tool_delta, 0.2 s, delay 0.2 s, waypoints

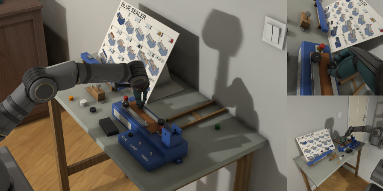R -16 937 1417, -1 100 0, 23 0 97, 16, tips 13 25 104, 19 53 105, 2 53 105. Base. Camera 1018, 0 54 84, 100 0 0

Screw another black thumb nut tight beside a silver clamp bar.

R499500499500499534485t504528488i498482493m501491496 B500500500
